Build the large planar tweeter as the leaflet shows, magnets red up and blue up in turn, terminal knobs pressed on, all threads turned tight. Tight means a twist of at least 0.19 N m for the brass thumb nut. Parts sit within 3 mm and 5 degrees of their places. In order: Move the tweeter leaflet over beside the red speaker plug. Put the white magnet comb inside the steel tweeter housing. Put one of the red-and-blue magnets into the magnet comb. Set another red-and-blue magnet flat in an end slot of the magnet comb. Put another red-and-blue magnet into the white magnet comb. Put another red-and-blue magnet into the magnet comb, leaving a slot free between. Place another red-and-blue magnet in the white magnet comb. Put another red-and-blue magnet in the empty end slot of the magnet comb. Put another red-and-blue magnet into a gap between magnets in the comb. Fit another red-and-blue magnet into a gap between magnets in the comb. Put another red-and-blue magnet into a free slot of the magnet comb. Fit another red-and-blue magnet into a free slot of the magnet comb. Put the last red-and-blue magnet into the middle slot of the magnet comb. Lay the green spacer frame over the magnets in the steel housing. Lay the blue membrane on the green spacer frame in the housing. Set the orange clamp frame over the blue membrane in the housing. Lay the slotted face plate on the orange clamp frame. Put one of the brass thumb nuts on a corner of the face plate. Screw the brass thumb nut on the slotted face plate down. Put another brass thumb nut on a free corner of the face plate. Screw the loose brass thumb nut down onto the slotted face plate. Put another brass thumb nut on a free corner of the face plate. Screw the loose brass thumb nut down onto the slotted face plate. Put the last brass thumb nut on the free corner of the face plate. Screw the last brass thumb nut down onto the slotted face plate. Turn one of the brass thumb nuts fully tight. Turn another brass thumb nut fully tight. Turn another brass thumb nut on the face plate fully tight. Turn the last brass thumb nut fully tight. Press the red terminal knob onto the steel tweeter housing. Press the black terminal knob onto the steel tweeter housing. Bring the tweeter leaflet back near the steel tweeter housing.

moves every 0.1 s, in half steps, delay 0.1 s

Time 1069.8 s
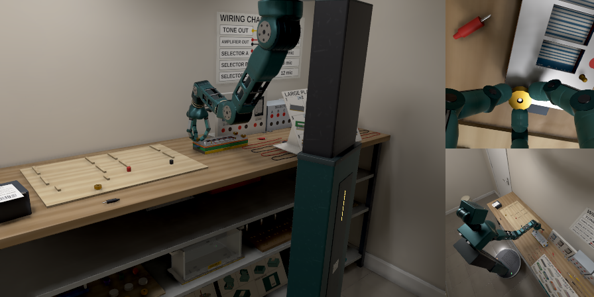C517 R475610654499600500534500406022t500481650i518510652m483510651e516565583

Rt500495501i504502500m495503500
Rt500494502i507504501m493504501
Rt500494502
Rt500496502m496502501
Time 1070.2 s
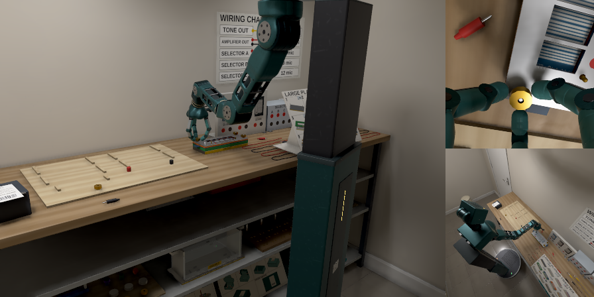C517 R475610654499600500534500406034t500476650i522513652m478513651e516565583

Rt500499502i499499501m500500502
Rt500500501i497498499m502499500
Rt500512496i484491493m516491493
Rt500501500i499499500m502499500
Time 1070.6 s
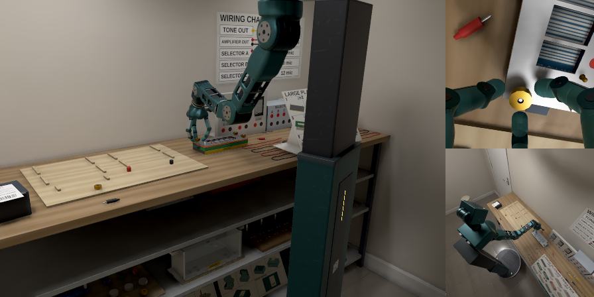C517 R475610654500600500534500406029t500476651i519511650m481511651e516565583

Rt500511496i488493495m513493495
Rt500496502i504502503m495503503
R500500500t500498502m496502502
Rt500500501i497499499m503498499
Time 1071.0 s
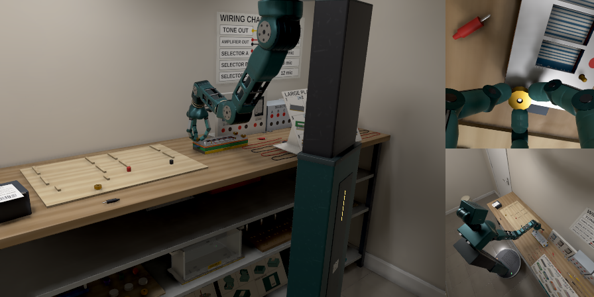C517 R475610654500600500534500406027t500478652i519511652m481511652e516565583

Rt500516492i480488488m521488488
Rt500528484i466481475m534480475
Rt500527483i465480472m535480472
hold
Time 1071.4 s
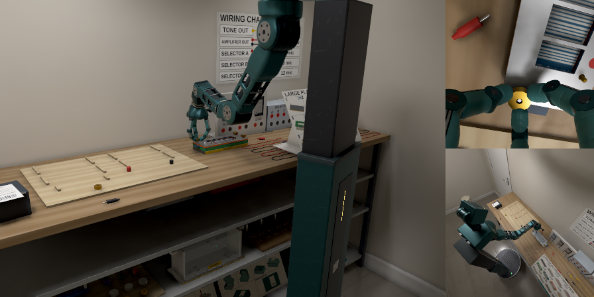C517 R475610654500600500534500406017t500483650i515508650m486508650e516565583

R498498501500504500500i467481473
R498498501500538500500
R498498501500580500500m533481473
R499498503500600500500
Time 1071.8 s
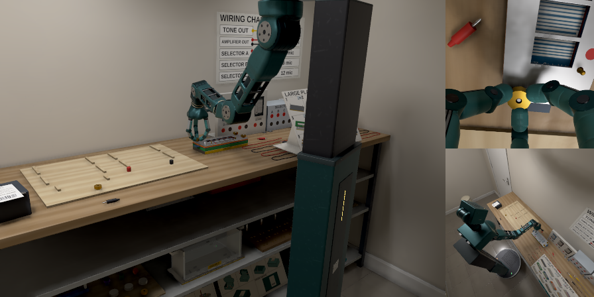C517 R475610654499600500505500400017t500483650i514508650m486508650e513564583

R499498503499604498500
R499498503499606498500
R499498503499606498500t500522487i473484480m527484479
R501498502500604500500t500509496i489493494m511493494
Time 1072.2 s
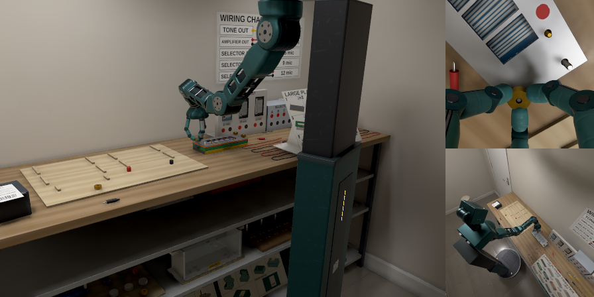C517 R475610654499600499433499426017t500483650i514508650m486508650e504554589

R501498502501594497500t500499500i500500501m500500501
R501498502499526498500t500499500i501500500m499500500
R500500500499446498500t500499499m499500499
R502500499500406500500t500500499
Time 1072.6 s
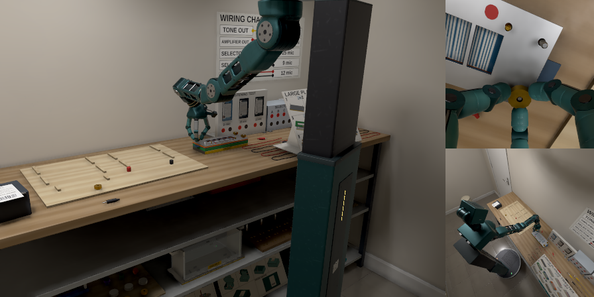C517 R475610654499600500420499440022t500480651i518510651m485509650e502551592

R502500499500396500500
R502500499500394500500t500501500
R502502499500396500500t500497502i503502501m496503502
R503502501501396502500t500500503i503502502
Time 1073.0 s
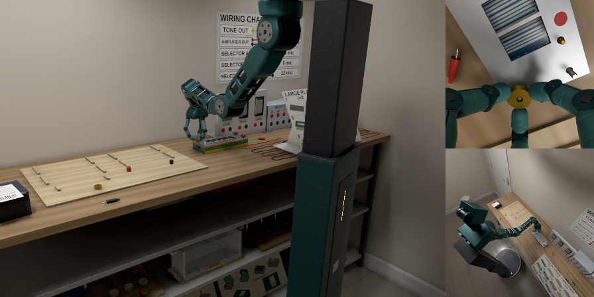C517 R475610654500600499477499403022t500480650i517510651m484509650e509560586

R501500502501404502500t500501502
R501500502501476502500t500504501i502501501m498501501
R502500499500556500500t500505498i493496498m506496498
R499502498500596500500t500517491i477487487m523487488
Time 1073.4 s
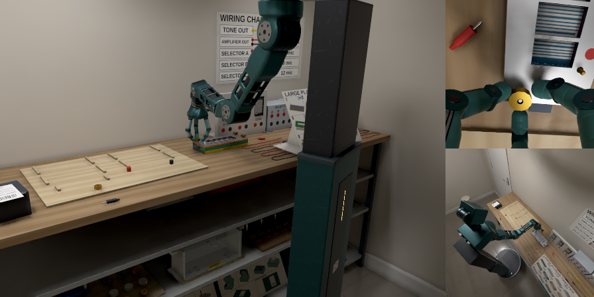C517 R475610654500600500505500400025t500481653i519511652m481511652e513564583

R497502499500604500500t500528482i465480474m534480475
R497500499500604500500t500530480i466480471m535480471
R497498499500606500500t500523486i472484479m529483479
R496498501499606498500t500509496i489494494m512493494
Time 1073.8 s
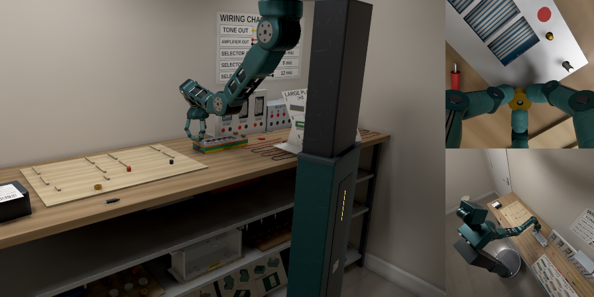C517 R476610654499600500433499426017t500484650i514508650m484509650e505555589

R496498501499596498500t500499500i501501500m500500501
R497498502499526498500t500498500i501501500m499501500
R498498501500446500500t500498500i501501500m498501500
R499500498500404500500t500499500i501500500m498501500
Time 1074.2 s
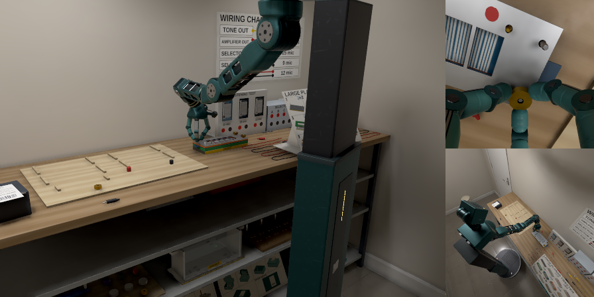C517 R475610654499600500420499440023t500481651i518510651m483510651e502551592

R501500497500396500500t500499500
R502500499500396500500
R503500501502396499500t500498501i501501502m499500502
R503500501501396502500i503502502m502499502
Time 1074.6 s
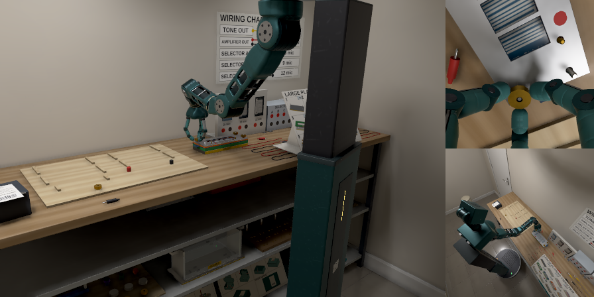C517 R475610654500600499486499401025t500479652i518511651m482511652e511562584

R500500500501406502500i502501501
R501500502501474502500t500505498i493496497m506497497
R502502499500554500500t500518492i477487487m521488487
R500502500499596498500t500528484i466480475m533481473
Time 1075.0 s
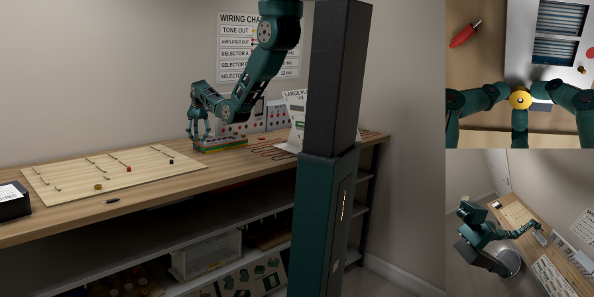C517 R475610654499600499506499400019t500482651i515509651m485509652e513564583

R498500501500606500500t500530481i465480471m536479469
R501498502500606500500m535480470
R501498502499604498500t500524486i472484479m529483478
R499498503499604498500t500510496i489493494m512493494
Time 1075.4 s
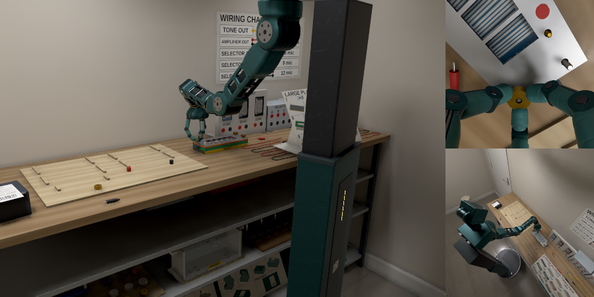C517 R475610654499600500433499426017t500483651i514508650m486508651e505555589

R501498502499596498500t500499500i501500500m499500500
R501498502499526498500t500499500
R500500500499446498500t500498500i501501500m499501500
R501500497500404500500m499501499
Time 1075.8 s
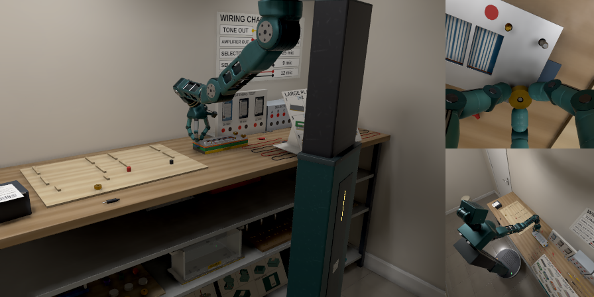C517 R475610654499600500420499440022t500480651i518510651m484509651e502550592

R503500498500394500500
R503500501500396500500t500500499
R500500500500396500500t500497501i501500501m499500502
R500500500501396502500i498499501m497502501
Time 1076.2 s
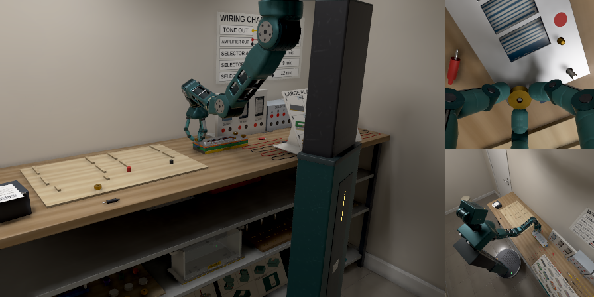C517 R475610654500600499486499401024t500479651i517510651m483510651e511562584

R501500502501406502500t500502499i496498498m504498498
R503500501501474502500t500517492i480488488m520489488
R502500499500554500500t500528484i468482475m532481476
R499500498500596500500t500527484i467481472m534480472
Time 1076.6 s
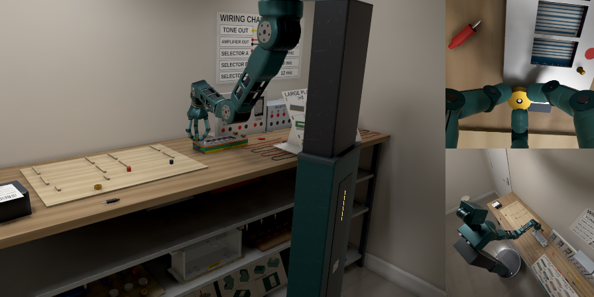C517 R475610654500600499506499400017t500483650i514508650m484509650e513564583

R497500499500606500500
R497498499500606500500
R496498501499606498500t500520488i473485480m529484479
R496498501499606498500t500508496i489494494m512493494
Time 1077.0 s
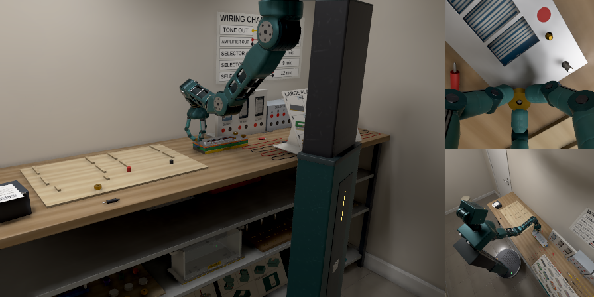C517 R476610654499600499434499425017t500484649i514508650m484509650e505555589

R497498502501596497500t500499500i500500501m500500501
R497498502501526497500t500499500i501500500m499500500
R498500501500448500500
R499500498500406500500
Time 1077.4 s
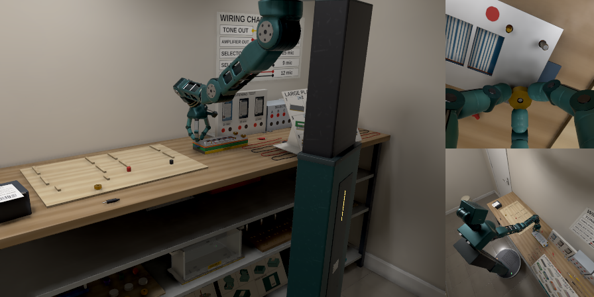C517 R475610654499600500420499440022t500481650i517510651m484509651e502551592

R502500499502396499500
R502500499502394499500
R501500502500396500500t500495502i503502501m498501502
R501502502500396500500i503502502m500500502
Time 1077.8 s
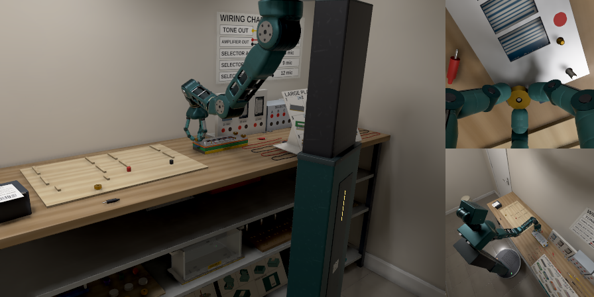C517 R475610654500600499477499403022t500480650i517510651m483510650e509560585

R500502500501400502500m501499502
R500500500501436502500t500502500i497498499m504498499
R503498501501476502500t500517493i479488488m519489488
Rt500528485i467481476m532482475
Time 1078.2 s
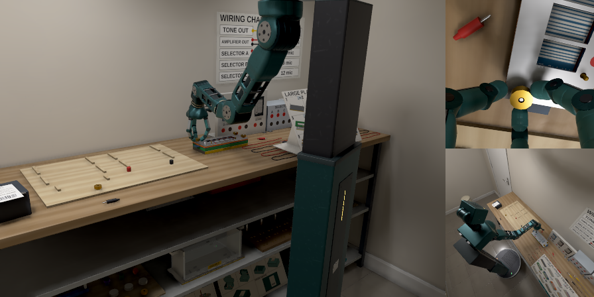C517 R475610654500600500535500406020t500482650i516510651m485509652e516565583

R501500502t500527483i464479470m535480469
Rt500521488i471483479m529483478
Rt500508496i488493494m512493494
Rt500499500i501501500m499501500
Rt500498500i502501500m499501500
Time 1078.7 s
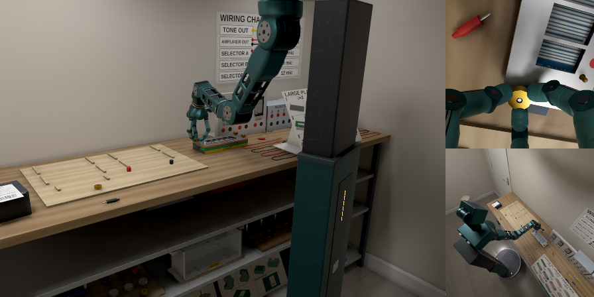C517 R475610654499600500535500406019t500482650i516509651m485509651e516565583

Rt500498500i502501500m498501500
Rt500498500i501501500m499501500
Rt500495501i504502500m495503500
Rt500494501i506503500m493504500
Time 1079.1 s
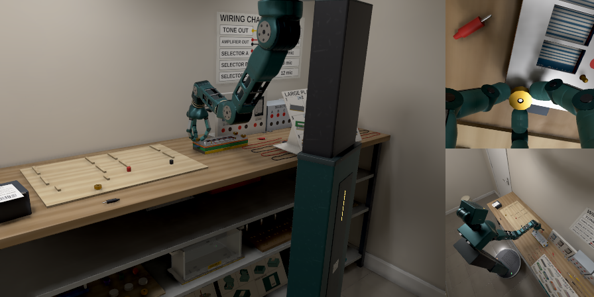C517 R475610654499600500534500406026t500479650i519511651m482511651e516565583

Rt500494502i506503501m493504501
Rt500496501m496502501
Rt500500501i500500501m501500501
Rt500502499i497498499m503498499
R501500497t500512496i484491493m516491493
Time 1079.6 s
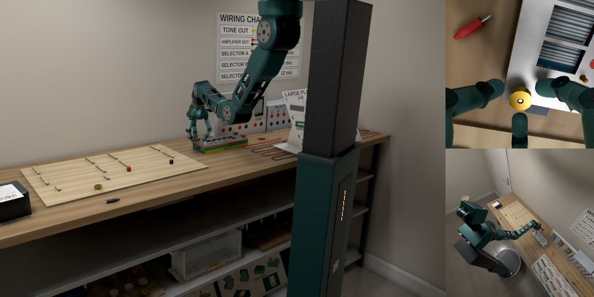C517 R475610654499600500534500406037t500473652i524514652m476514652e516565583

Rt500502500i498499500m502499500
Rt500508497i489494495m512493495
Rt500511495i485491492m515491492
Rt500511496i486492493m515492493
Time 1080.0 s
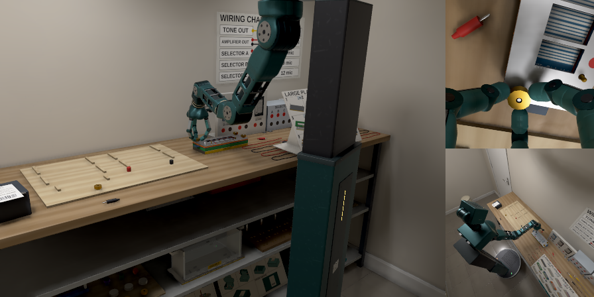C517 R475610654499600500534500406020t500481650i515509649m485509650e516565582

Rt500519490i477487484m523486484
R498498501500504500500t500526485i469482476m531482475
R498500501500540500500t500526484i469482475
R498498501499580498500
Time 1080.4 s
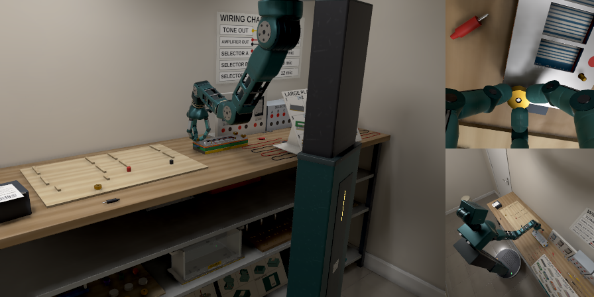C517 R475610654499600500523500403016t500482650i514508649m486508649e515565582

R498498501499600498500i470483476
R498500501500604500500
R499498503500606500500
R499498503499606498500t500521488i475485482m525485481
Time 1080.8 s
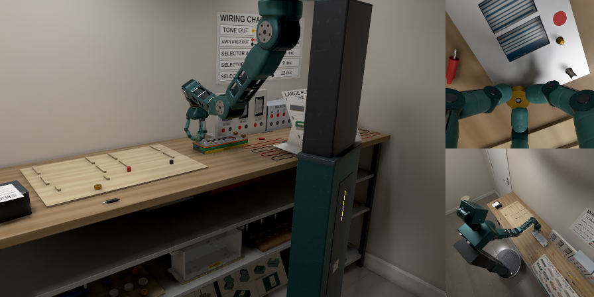C517 R475610654499600500449499414016t500482650i514508649m486508649e507558587

R499498503499604498500t500508496i490494494m511494494
R501498502499594498500t500499500i500500501m500500501
R503498501499526498500i500500499m499500500
R502500499499446498500i499500500
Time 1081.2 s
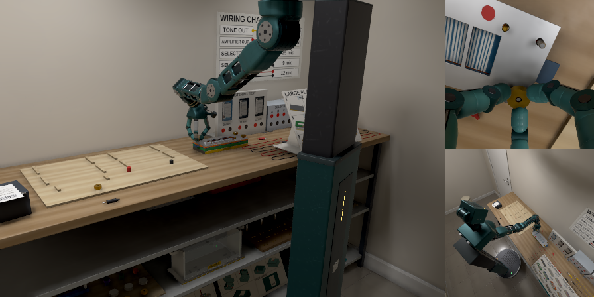C517 R475610654499600500412499453021t500480650i516509650m485509650e501547594

R502502499500404500500i498499499
R502500499500394500500m501499499
R502500499500396500500i497498498
R500502500501396502500t500499501i499499500m500500501
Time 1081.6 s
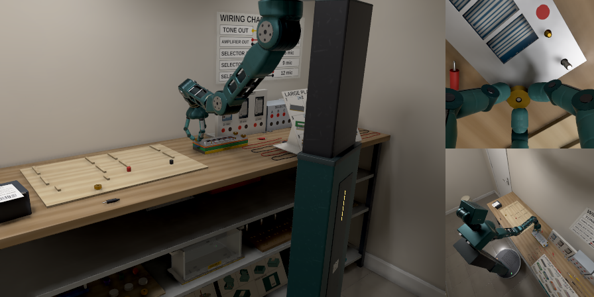C517 R475610654500600499467499406021t500480650i516509650m484509650e509560585

R500502500501396502500t500512495i485491492m515491492
R503502501501406502500t500523487i472484480m529483479
R501500502501474502500t500527484i467481473m533481473
R501500502500554500500i468482474m531482474
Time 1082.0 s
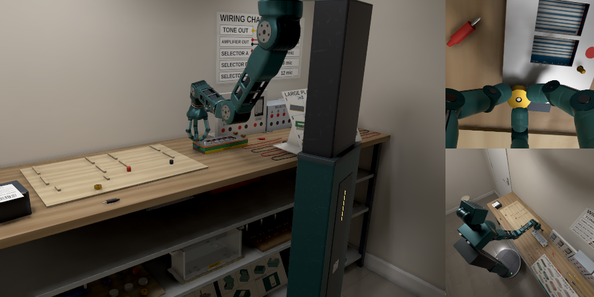C517 R475610654500600500521500402017t500481650i514508649m487508649e515565582

R499500503500596500500t500526484i469482475
R499498503500606500500
R499498503500606500500
R501498502499606498500t500522488i475485482m525485481
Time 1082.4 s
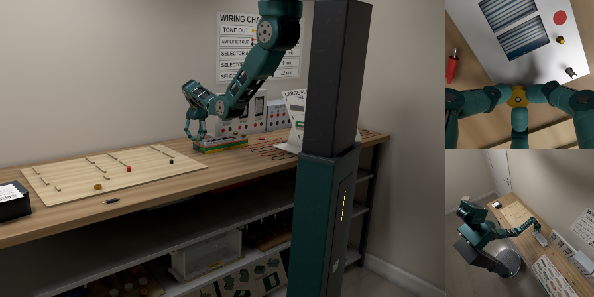C517 R475610654499600500449499414016t500481650i514508649m487508649e507558587

R501498502499606498500t500509496i489494494m511494494
R503498501499596498500t500499500i500500501m500500501
R503498501499526498500i501500500m499500500
R503500501499444498500
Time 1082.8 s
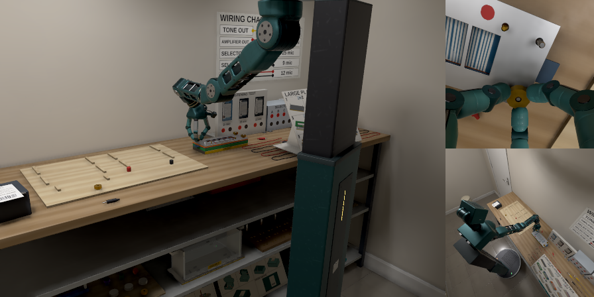C517 R475610654499600500412500453021t500480650i516509651m485509651e500547594

R502500499500404500500
R503500498500396500500i497499499
R502500499500396500500m502499499
R500502500501396502500t500499501i499499500m501499500
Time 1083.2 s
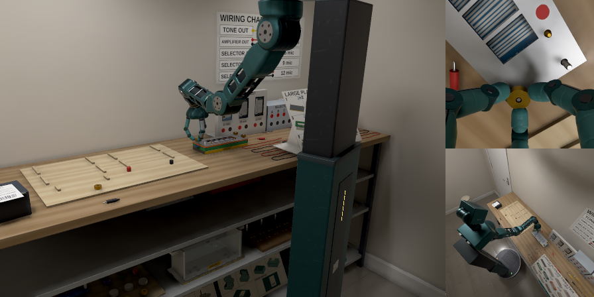C517 R475610654500600499458499409022t500479650i516509650m484509650e507558587

R500502500501396502500t500512495i485491492m517490491
R503500501501406502500t500523487i471483479m529483478
R502498503501474502500t500527483i467481472m533481472
R501498504501554502500i468482474m531482474
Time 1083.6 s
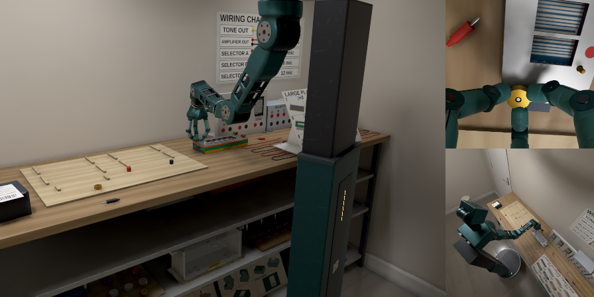C517 R475611653500600499521499402016t500481650i514508649m487507649e515565583

R499498503500596500500
R499498503500606500500t500526484
R499498503500606500500
R501498502499606498500t500521488i474485481m526485481
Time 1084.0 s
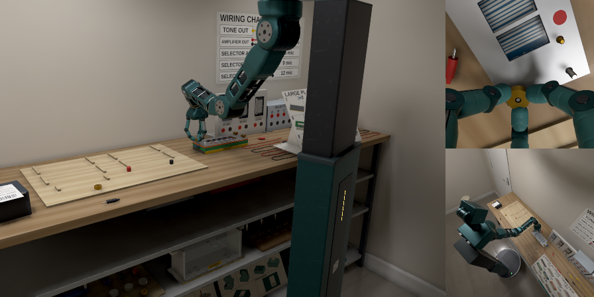C517 R475611654499600500450499414016t500481650i514508649m487507649e507558587

R502498503499606498500t500509496i489494494m511494494
R503498501501596497500t500499500i500500501m500500501
R503498501501526497500i501500500m499500500
R503498501499446498500
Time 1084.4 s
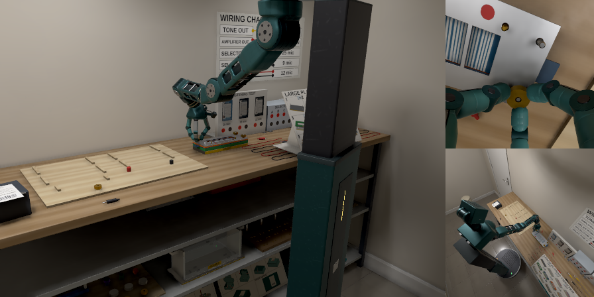C517 R475610654500600500412500453020t500479650i516509651m486508651e500547594

R503500498498404501500i498499499
R503500498500394500500m501499499
R502500499500394500500m502499499
R500502500500394500500t500499501m502499500
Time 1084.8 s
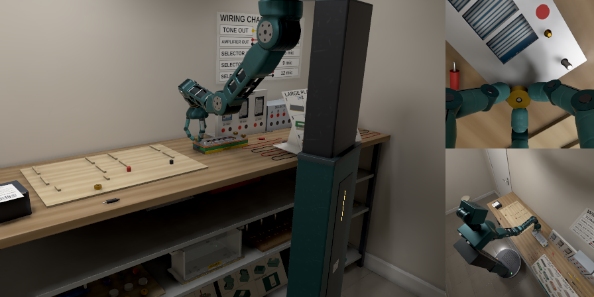C517 R475610654500600499467499406022t500479650i516509651m484509650e509560585

R503502501501394502500t500511496i483490491m517490491
R503500501502404503500t500523488i470483478m529483478
R502498503501474502500t500527484i466481472m533481472
R499498503501554502500i468481473
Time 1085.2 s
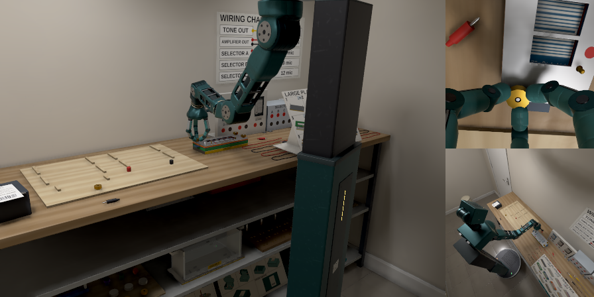C517 R475611653500600499521499402016t500481650i513508650m487507650e515565583

R498498504500596500500i469482474
R499498503500606500500m531482473
R501498504502606499500m531482474
R501498504502604499500t500522487i474485480m526485480
